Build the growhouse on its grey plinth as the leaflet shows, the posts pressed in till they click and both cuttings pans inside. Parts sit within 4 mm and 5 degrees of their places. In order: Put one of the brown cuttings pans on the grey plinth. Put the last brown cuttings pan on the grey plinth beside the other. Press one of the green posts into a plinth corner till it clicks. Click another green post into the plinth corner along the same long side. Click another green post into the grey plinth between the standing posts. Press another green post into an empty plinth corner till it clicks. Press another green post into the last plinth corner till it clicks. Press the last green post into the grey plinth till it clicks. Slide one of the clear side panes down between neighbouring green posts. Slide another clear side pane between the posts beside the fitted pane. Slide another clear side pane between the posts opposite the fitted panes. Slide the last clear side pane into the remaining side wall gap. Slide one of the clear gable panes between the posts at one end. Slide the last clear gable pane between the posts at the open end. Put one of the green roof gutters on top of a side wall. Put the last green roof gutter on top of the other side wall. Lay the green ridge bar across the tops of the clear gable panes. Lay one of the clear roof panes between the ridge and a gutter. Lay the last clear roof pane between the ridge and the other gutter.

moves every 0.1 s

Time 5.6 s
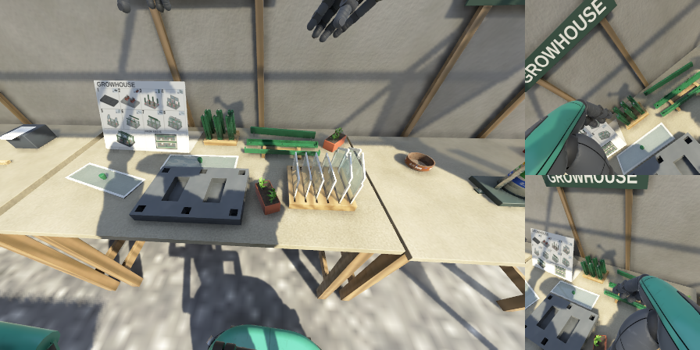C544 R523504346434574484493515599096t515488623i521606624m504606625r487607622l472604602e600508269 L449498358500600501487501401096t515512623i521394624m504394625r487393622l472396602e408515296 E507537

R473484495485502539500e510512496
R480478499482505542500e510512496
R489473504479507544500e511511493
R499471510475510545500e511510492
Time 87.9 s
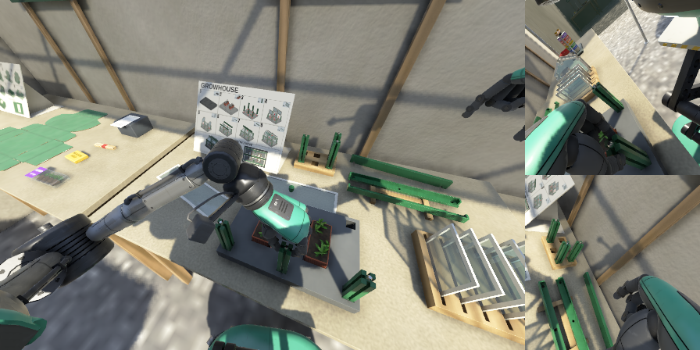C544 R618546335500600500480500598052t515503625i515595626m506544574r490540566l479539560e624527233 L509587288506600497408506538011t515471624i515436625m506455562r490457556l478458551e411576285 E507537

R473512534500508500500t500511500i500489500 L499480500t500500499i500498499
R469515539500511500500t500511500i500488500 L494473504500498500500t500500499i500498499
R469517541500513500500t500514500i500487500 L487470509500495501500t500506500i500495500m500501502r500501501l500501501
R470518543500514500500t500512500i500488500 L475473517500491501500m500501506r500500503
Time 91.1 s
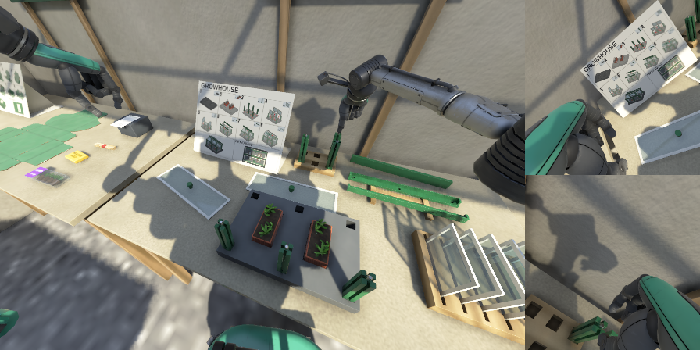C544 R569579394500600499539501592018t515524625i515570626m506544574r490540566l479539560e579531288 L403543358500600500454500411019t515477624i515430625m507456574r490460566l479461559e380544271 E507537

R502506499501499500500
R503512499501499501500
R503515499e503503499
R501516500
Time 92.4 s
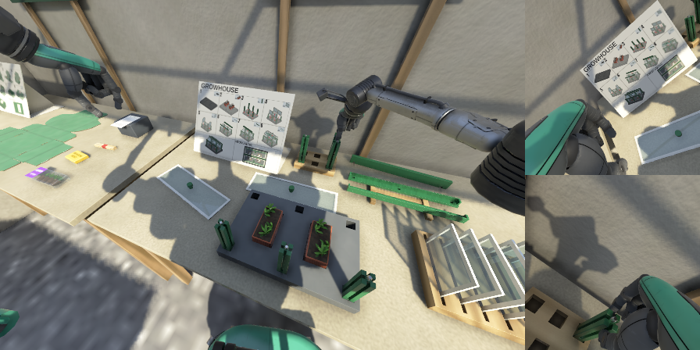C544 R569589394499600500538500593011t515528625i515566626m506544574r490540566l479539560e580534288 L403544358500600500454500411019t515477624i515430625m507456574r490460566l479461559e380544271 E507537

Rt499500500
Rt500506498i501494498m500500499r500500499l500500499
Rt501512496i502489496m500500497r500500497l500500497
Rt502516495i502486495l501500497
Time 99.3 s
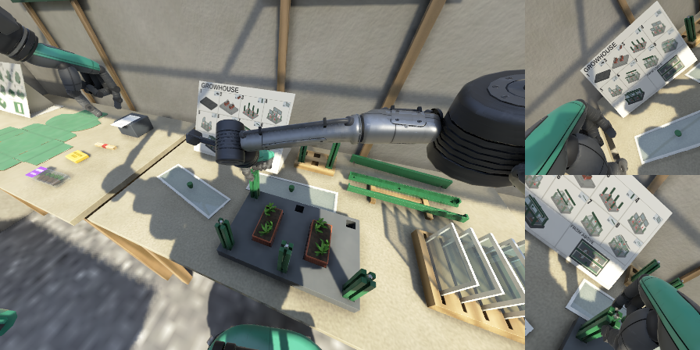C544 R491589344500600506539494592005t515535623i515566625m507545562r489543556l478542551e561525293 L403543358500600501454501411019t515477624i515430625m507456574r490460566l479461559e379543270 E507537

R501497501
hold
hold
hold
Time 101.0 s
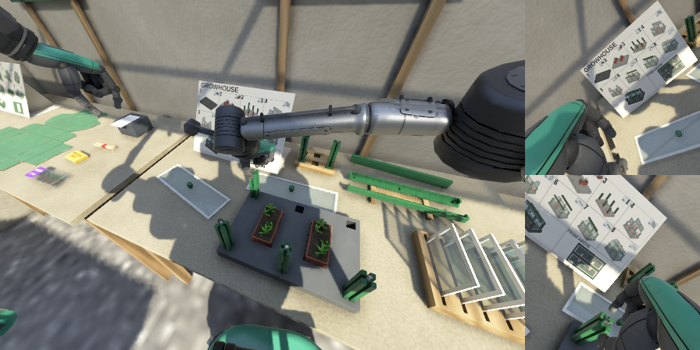C544 R492582344500600506539495592020t515523624i515571625m507544572r490540565l478539558e562521292 L403543358500600501454501411019t515477624i515430625m507456574r490460566l479461559e379543270 E507537

R520475517m499500502
R529479526499500500500
R535482532498500500500
R536485534
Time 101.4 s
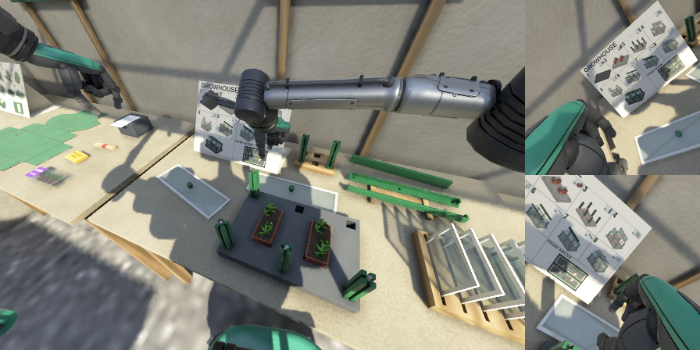C544 R503573354500600504539496592019t515523624i515570625m506544574r490540566l478539559e569518290 L403543358500600501454501411019t515477624i515430625m507456574r490460566l479461559e379543270 E507537

R535488536499499500500e513498496
R533490537499499500500e507499498
R533494538499499500500e503502500
R533501538 L500500500
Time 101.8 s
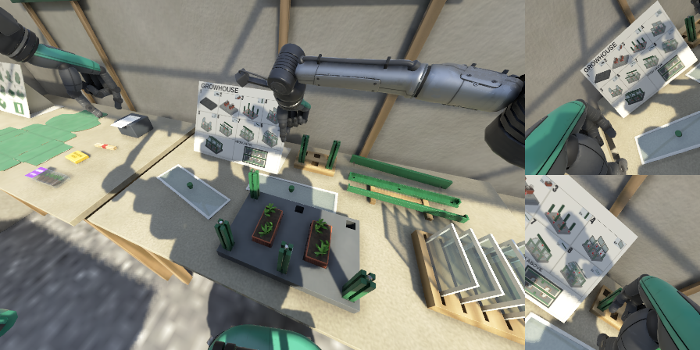C544 R518569370500600502538498592019t515523624i515570625m506544574r490540566l478539559e573519289 L403543358500600501454501411019t515477624i515430625m507456574r490460566l479461559e379543270 E507537

R533507538499500501500
R533512536
R532515533500500500500
R528515529
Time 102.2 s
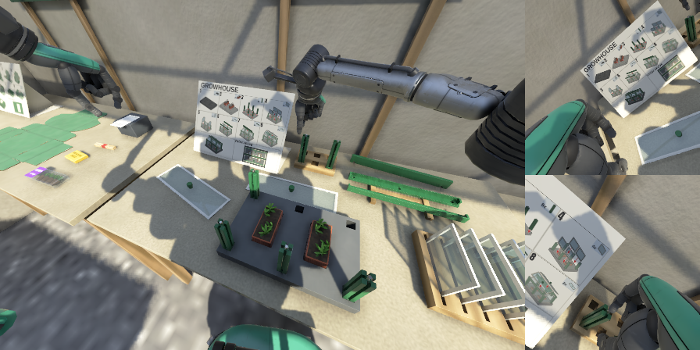C544 R532573385499600500538500592019t515523624i515570625m506544574r490540566l478539559e571524290 L403543358500600501454501411019t515477624i515430625m507456574r490460566l479461559e379543270 E507537

R521514521
R513511514
R506507506
hold
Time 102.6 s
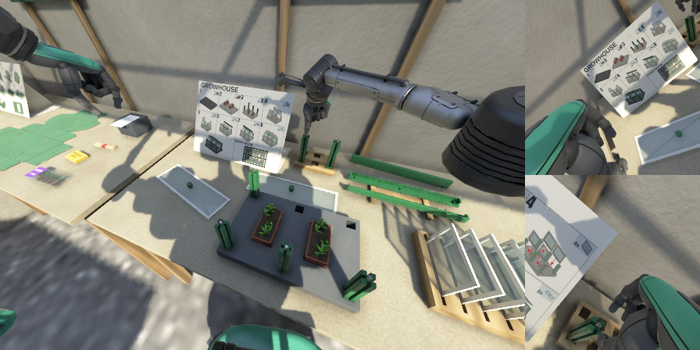C544 R539578391500600500538500592019t515523624i515570625m506544574r490540566l478539559e568528291 L403543358500600501454501411019t515477624i515430625m507456574r490460566l479461559e379543270 E507537

R500500500
hold
hold
hold
hold
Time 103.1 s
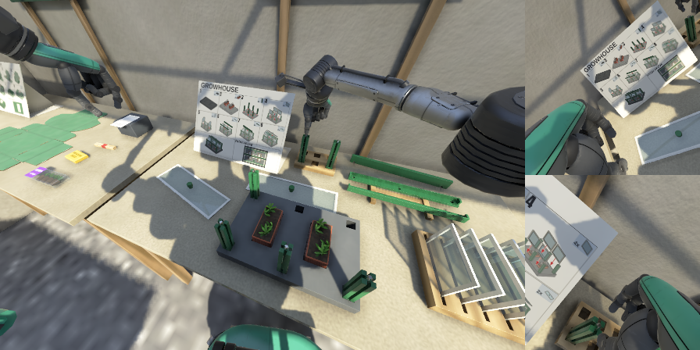C544 R539578392500600500538500592019t515523624i515570625m506544574r490540566l478539559e568528292 L403543358500600501454501411019t515477624i515430625m507456574r490460566l479461559e379543270 E507537

R499506499
R498513500
R499518500e498505501
R500518500
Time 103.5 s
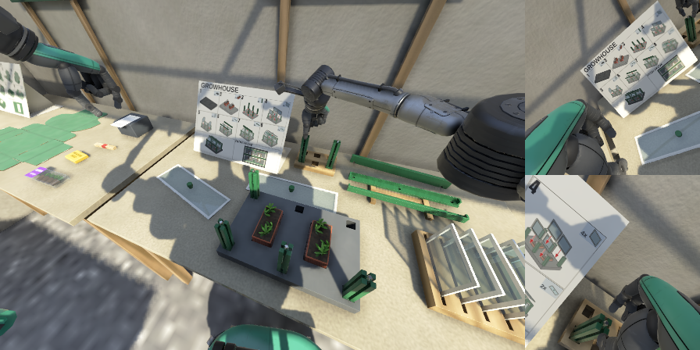C544 R539584392500600500538500592019t515523624i515570625m506544574r490540566l478539559e568530292 L403543358500600501454501411019t515477624i515430625m507456574r490460566l479461559e379543270 E507537

R500516500
R499514499
R500509499
R500503500
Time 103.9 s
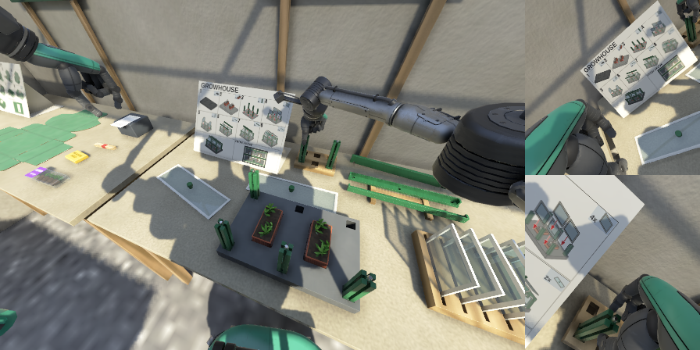C544 R539589392500600500538500592019t515523624i515570625m506544574r490540566l478539559e568532292 L403543358500600501454501411019t515477624i515430625m507456574r490460566l479461559e379543270 E507537

hold
Rt500503500i500497500
Rt500505500i500495500
Rt500505500i500495500
Rt500505500i500495500
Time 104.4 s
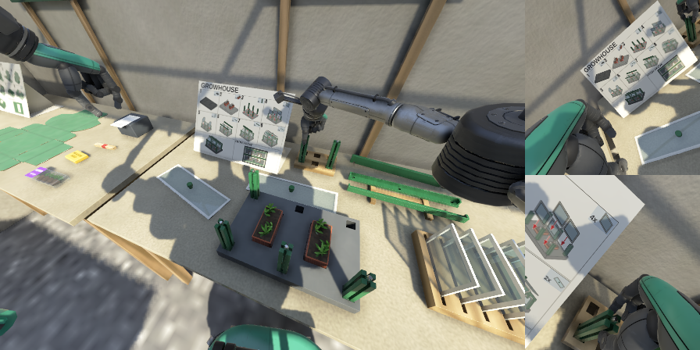C544 R538589392500600500538500592013t515527624i515567625m506544574r490540566l478539559e567532292 L403543358500600501454501411019t515477624i515430625m507456574r490460566l479461559e379543270 E507537

Rt500505500i500495500
Ri500495500
Rt500504499i500495499
Rt501512496i502488496m500500497r500500498l501500498
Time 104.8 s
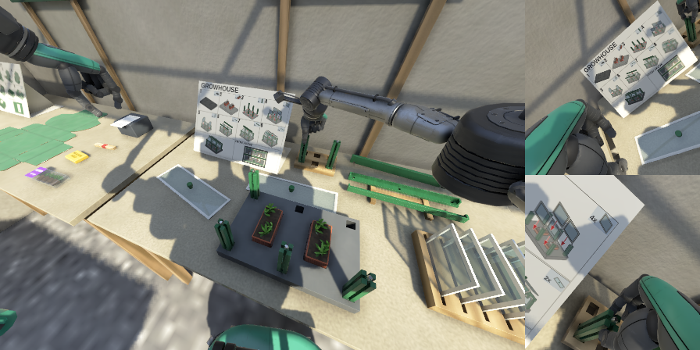C544 R538589392500600501538500592010t515529625i515564626m506544574r490540566l478539559e567532292 L403543358500600501454501411019t515477624i515430625m507456574r490460566l479461559e379543270 E507537

Rt501519493i503481493r500500497
Rt501520493m500500497l501501497
Rt502521493i503481493m500500497r500500497
Rm500500497r500500497l501500498
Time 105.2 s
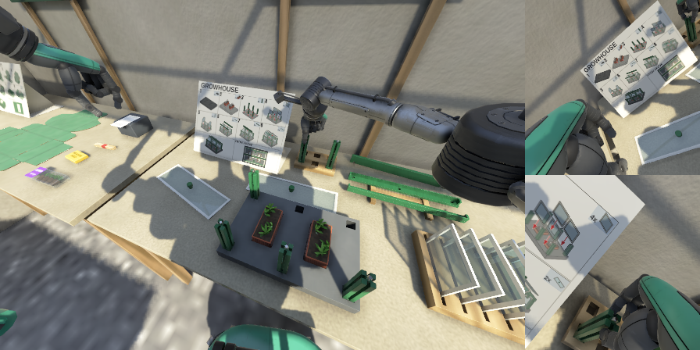C544 R538589392500600500538500592008t515530624i515563625m506544570r490540562l479540556e567532292 L403543358500600501454501411019t515477624i515430625m507456574r490460566l479461559e379543270 E507537

Rm500500497l500500498
Rm500500497r500500497l500500498
hold
R500498500m500500497r500501497l500501498
R500491499
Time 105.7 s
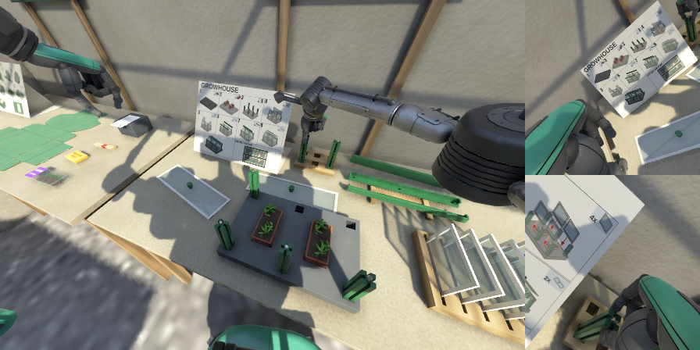C544 R538589392500600500538500592008t515530624i515563625m506544566r490541558l478540553e567532292 L403543358500600501454501411019t515477624i515430625m507456574r490460566l479461559e379543270 E507537

R500483499m500500497r500501498l500501498
R501477498
R502474495
R508477481m500501499r500501499l500501499
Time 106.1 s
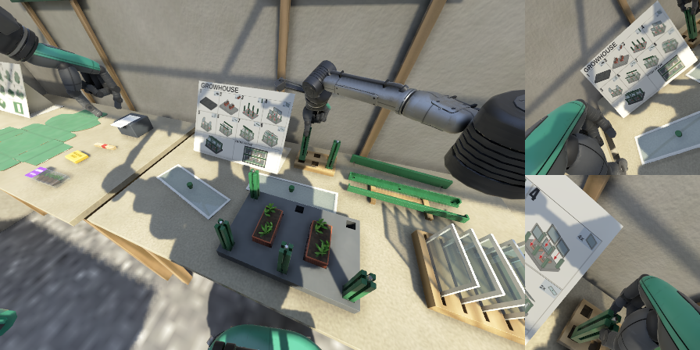C544 R539579390500600501538499592008t515530624i515563625m506544563r490541557l478541551e569529291 L403543358500600501454501411019t515477624i515430625m507456574r490460566l479461559e379543270 E507537

R514482467499500500500e542484485
R518487456e548483479
R518489452r500502499e547486475
R517490450e544491473
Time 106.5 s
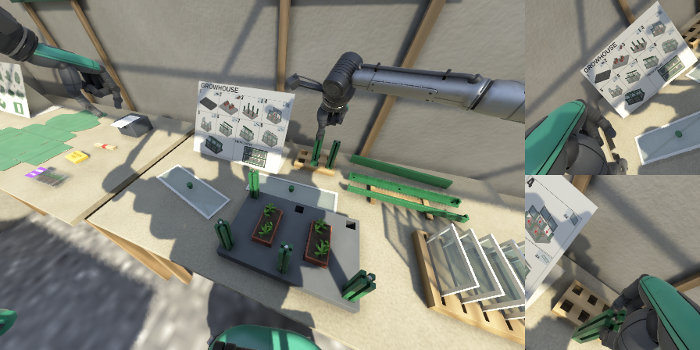C544 R546573372500600501538499592009t515530624i515563625m506545563r490543556l478542550e588522283 L403543358500600501454501411019t515477624i515430625m507456574r490460566l479461559e379543270 E507537

R516493450e540493471
R515495450
R514498449
R514503448
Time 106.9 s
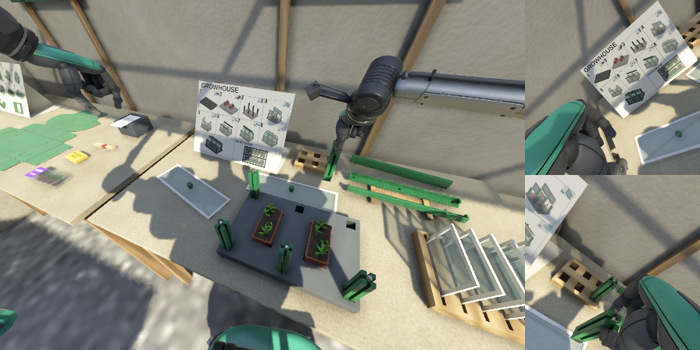C544 R552572350500600501538499592009t515530624i515563625m506545563r490543555l478542550e604520270 L403543358501600501454501411019t515477624i515430625m507456574r490460566l479461559e379543270 E507537

R514505449
R514507450e526503466
R514507450e524504464
R514508452e523508463
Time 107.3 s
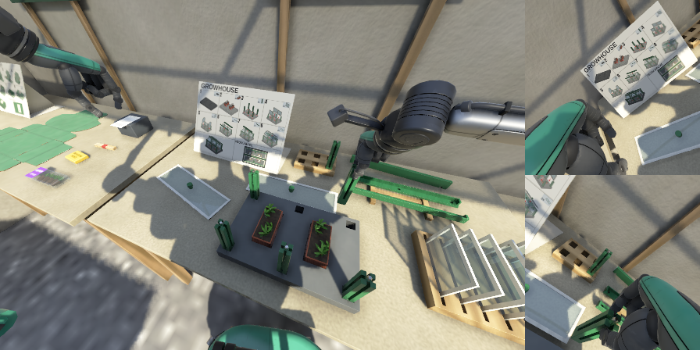C544 R557575329500600501538499592009t515530624i515563625m506545563r490544555l478542550e615523256 L403543358501600501454501411019t515477624i515430625m507456574r490460566l479461559e379543270 E507537

R513509456e519509465
R510508467
R507506478
R504504489
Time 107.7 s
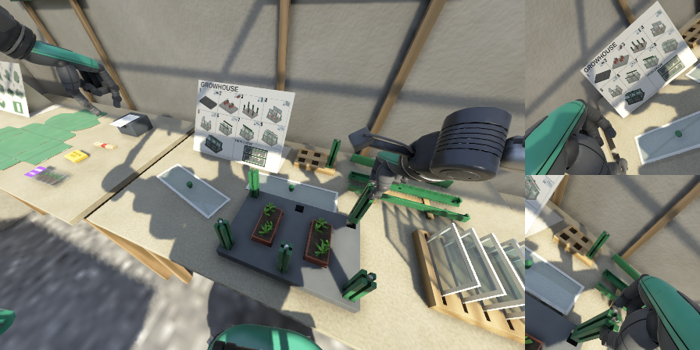C544 R561577316500600500538500592009t515530624i515563625m506545563r490544555l478542550e621525243 L403543358500600501454501411019t515477624i515430625m507456574r490460566l479461559e379543270 E507537

R501502496
hold
hold
R500501500500499500500
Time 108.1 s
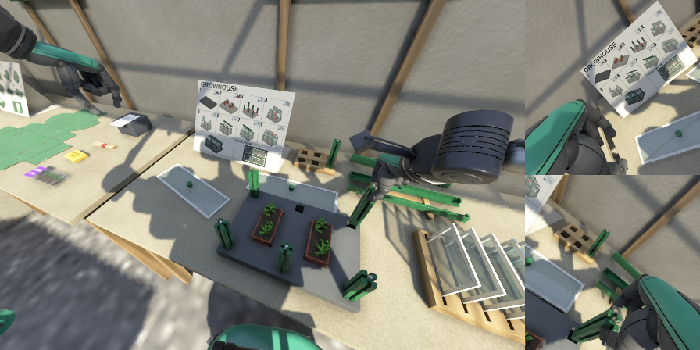C544 R561578316500600500538500593009t515530624i515563625m506545563r490544555l478542550e621526242 L403543358500600501454501411019t515477624i515430625m507456574r490460566l479461559e379543270 E507537

R499502499501499500500
R498503499
R498504499501499501500
R499507499501499501500
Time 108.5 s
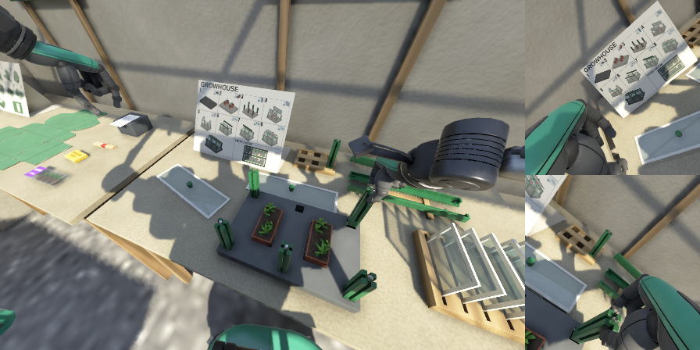C544 R560580316499600501536499593009t515530624i515563625m506545563r490544555l478542550e622526242 L403543358500600501454501411019t515477624i515430625m507456574r490460566l479461559e379543270 E507537

R500510499
R500511500
R500510500
R500506500
